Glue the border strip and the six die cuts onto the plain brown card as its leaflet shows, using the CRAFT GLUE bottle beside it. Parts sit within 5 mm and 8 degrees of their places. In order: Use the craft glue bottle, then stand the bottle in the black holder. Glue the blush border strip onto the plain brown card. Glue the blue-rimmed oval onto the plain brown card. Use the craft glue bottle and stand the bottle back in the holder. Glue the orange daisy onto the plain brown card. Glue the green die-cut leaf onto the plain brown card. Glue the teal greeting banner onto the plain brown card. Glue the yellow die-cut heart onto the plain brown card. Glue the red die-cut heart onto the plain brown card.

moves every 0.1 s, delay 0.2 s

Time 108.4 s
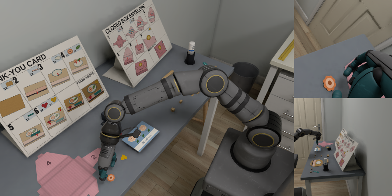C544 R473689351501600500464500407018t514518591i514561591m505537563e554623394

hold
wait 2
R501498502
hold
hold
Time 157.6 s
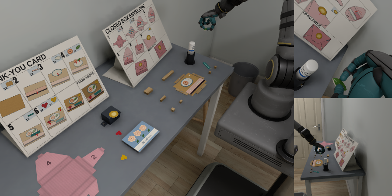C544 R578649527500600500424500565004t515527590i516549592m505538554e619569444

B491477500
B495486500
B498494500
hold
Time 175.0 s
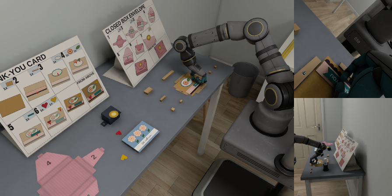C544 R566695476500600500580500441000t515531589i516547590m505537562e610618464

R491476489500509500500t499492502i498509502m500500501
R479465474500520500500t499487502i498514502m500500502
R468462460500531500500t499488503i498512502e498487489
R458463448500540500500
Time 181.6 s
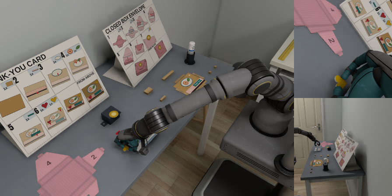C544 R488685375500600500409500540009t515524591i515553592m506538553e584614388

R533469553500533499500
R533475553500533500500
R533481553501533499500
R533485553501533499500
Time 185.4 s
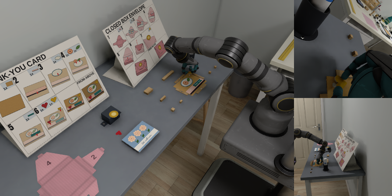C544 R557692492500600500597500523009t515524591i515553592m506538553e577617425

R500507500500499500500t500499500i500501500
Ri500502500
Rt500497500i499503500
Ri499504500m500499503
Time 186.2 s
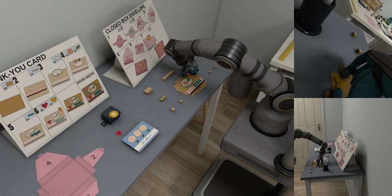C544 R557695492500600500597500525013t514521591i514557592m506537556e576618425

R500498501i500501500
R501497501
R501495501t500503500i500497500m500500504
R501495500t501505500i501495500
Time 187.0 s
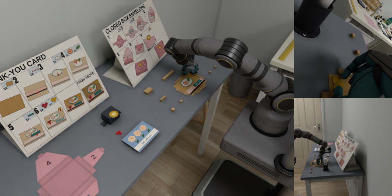C544 R557693492500600500597500525007t515525591i515553592m506537562e576618425

R500503500t500502500
R501505500t500500499i501497499m500500499
R501506501t499500500i500499500m499500500
Rt500500499i500499499
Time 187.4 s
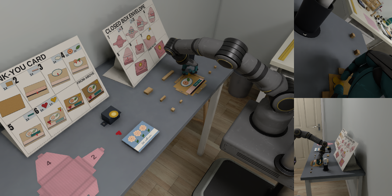C544 R557694491500600500597500525004t515527591i515551592m506537562e576618425

Rt500501500i500501500
hold
Ri499502501
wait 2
R500492500t500499500i499504501
R500483500
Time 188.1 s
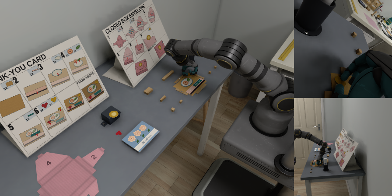C544 R557695492500600500597500525003t515528590i515550591m505537562e576618425

R500474500
R500473501i500499500
R500480501
R501489501
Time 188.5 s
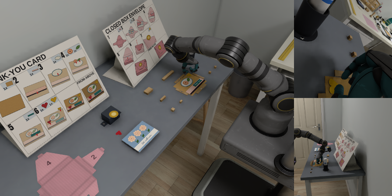C544 R557689491500600500597500525006t515527590i515554592m505537562e577617424

hold
hold
hold
R500500500
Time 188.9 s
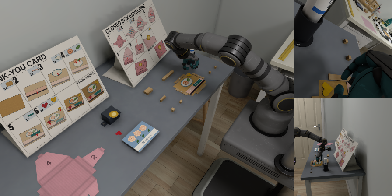C544 R557685492500600500597500525005t515527590i515553592m505537562e579615424

B500506500
B500517500
B500530500
B500542500
B500551500
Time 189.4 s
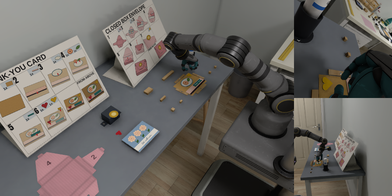C544 R554686488500600500597500525005t515527590i515553592m505537562e577615422

B500558500
B500563500
B500566500
B500566500
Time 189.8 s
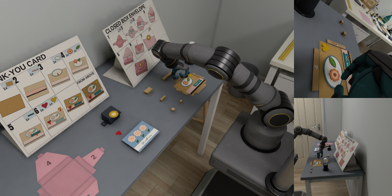C544 R541686470500600500597500525005t515527590i515553592m505537562e564615405

B500563500
B500557500
B500549500
B500539500
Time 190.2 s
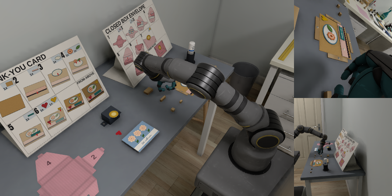C544 R524686448500600500597500525005t515527590i515553592m505537562e547615383

B500528500
B500515500
hold
hold
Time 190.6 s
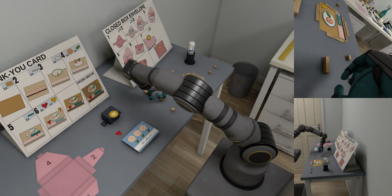C544 R515686436500600500597500525005t515527590i515553592m505537562e537615370

hold
hold
R490498490500498500500t500497500i500503499
R479496479500495500500t499493501i499506499
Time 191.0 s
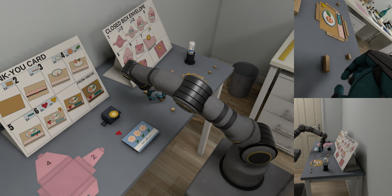C544 R515686436500600500597500525005t515527590i515553592m505537562e536615369

R463495463500491500500
R452496451500488500500t500496500
R444500443500487500500
R441503440500486500500
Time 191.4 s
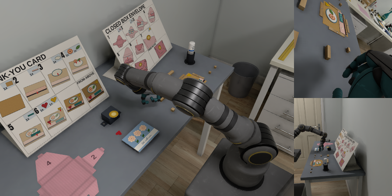C544 R507684428500600500595500531014t514521591i514558591m505537562e536614366

R441507441500486500500
R444509443499486500500
R453511452499489500500
R464511462499491501500
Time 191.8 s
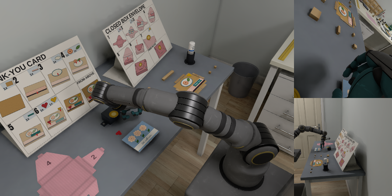C544 R488686408501600501589499546015t514520590i514559591m505537562e533618357

R479507478
hold
R498501498
R500500500
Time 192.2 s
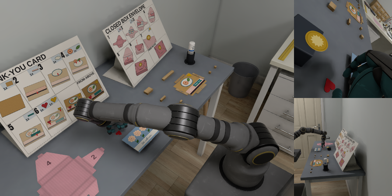C544 R476689395500600500584500555015t514520590i514559591m505537562e529626354

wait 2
R500509505
R500517509
R500519509
R500514506
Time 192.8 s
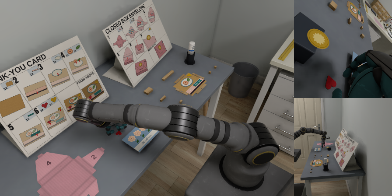C544 R476689395500600500584500555015t514520590i514559591m505537562e528626354

R501509502
R501506501
R501504500
hold
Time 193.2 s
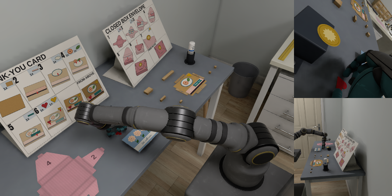C544 R476695397500600500584500555015t514520590i514559591m505537562e527629355

Ri500500501
Rt500503500i500498501m501500500
Rt500505500i500496501
hold
Ri500496501
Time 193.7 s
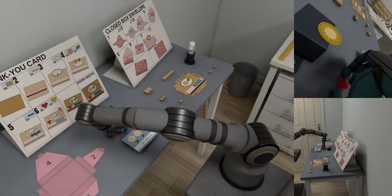C544 R476696397500600500584500555014t514520590i514558591m505537562e527629355

Rt500502500i500496501
Rt500500501i500498501
Rt500500499i500498499
Rt500504498i501495498m500500497
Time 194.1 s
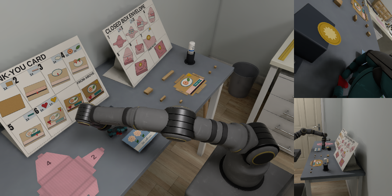C544 R476696397500600500584500555009t514524591i515554591m506537562e527629355

Rt500507497i501493497
Rt501507497
Rt501508497i501492497m500500497
hold
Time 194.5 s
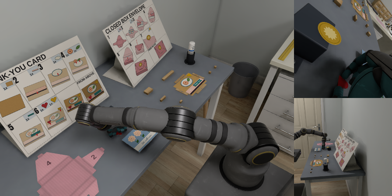C544 R476696397500600500584500555009t514524590i515554591m506537560e527629355

Rm500500497
hold
Rm500500497
R500500501
R500497501
R500490501m500501498
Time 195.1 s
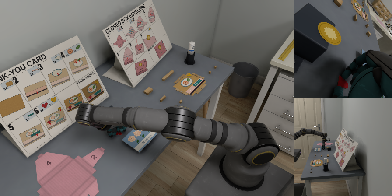C544 R476696397500600500584500555009t514524590i515554591m506537556e527629355

R500481501
R500474500
R501472500
R501476500
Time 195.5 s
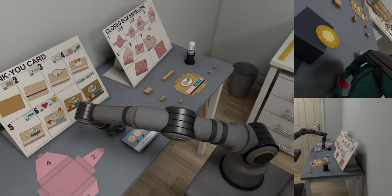C544 R476693397500600500584500555009t515524591i515554591m506538553e527628355

hold
hold
hold
hold
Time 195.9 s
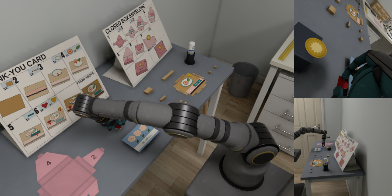C544 R476685397500600500584501555009t515524591i515554591m506538553e529625355

hold
B498494500
B495482500
B491469500
B488458500
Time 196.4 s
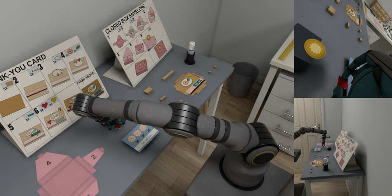C544 R476685397500600500584500555009t515524591i515554591m506538553e529625356

R501499501 B485449500
B483442500
B482438500
B482438500
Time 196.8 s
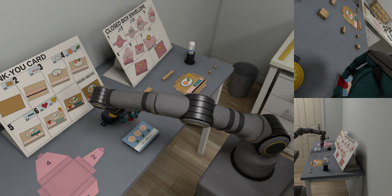C544 R490685408500600500584500555009t515524591i515554591m506538553e543625366

B483441500
B484446500
B486454500
B489464500
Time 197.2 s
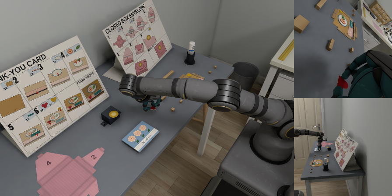C544 R512685424500600500584500555009t515524591i515554591m506538553e565625382

B493476500
B497489500
hold
hold
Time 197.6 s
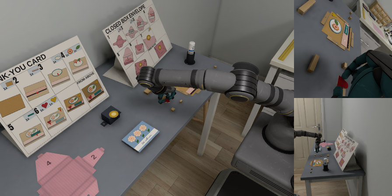C544 R526685434499600500584501555009t515524591i515554591m506538553e578625392

hold
R501499501
hold
hold
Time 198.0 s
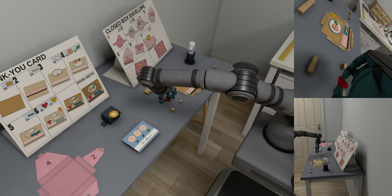C544 R526685434500600500584500555009t515524591i515554591m506538553e579625392

R502494502500496500500
R503487503500491500500
R505476505500483500500
R507467506500477500500
R508461507500472500500
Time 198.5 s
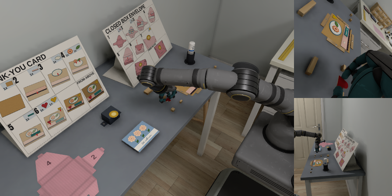C544 R526683434500600500582500558009t515524591i515554591m506538553e580624391

R509458508500470500500
R509457509500469500500
R509458509500468500500
R508464508500468500500
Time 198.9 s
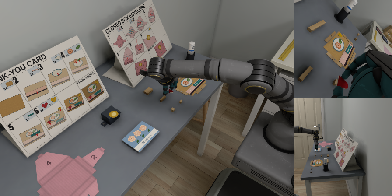C544 R528672436500600500561501579009t515524591i515554591m506538553e588612388

R509470508501468500500
R509477508501469500500
R509482509501469500500
R508485509500469500500
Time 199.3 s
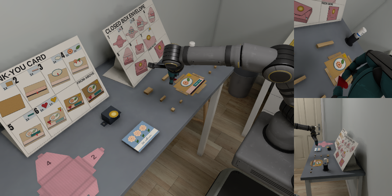C544 R531659439500600499528501596009t515524591i515554591m506538553e600601388

R508487509500468500500
R508488508500468500500
R509489508500468500500
R509491509500469500500
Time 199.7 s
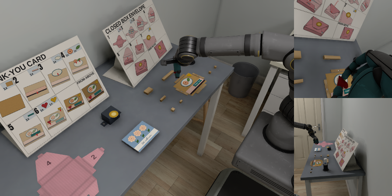C544 R534653442500600500491500600009t515524591i515554591m506538553e612594391

R509493509500469500500
R508494509500469500500
R508496509500469500500
R508496509500469500500
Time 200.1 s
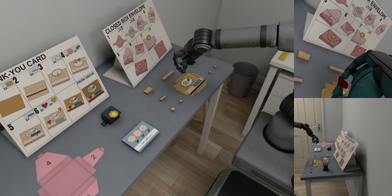C544 R536650444500600500456500590009t515524591i515554591m506538553e623590395

R508497508500471500500
R507498508500473501500
R507499507500474500500
R507501507500475500500
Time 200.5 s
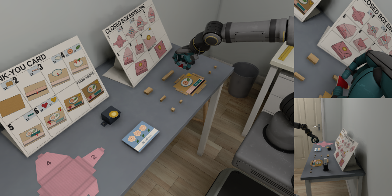C544 R539649447500600500427500568009t515524591i515554591m506538553e630589398

R507502507500475500500
R506503507500476500500
R506503507500476500500
R506504507500474500500
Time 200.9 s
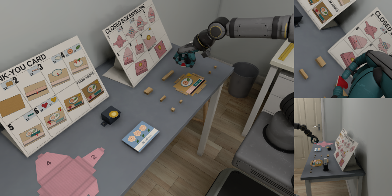C544 R541649449500600500410500544009t515524591i515554591m506538553e631589399

R507505507500473500500
R507506508500471500500
R508507508500469501500
R508509509500468501500
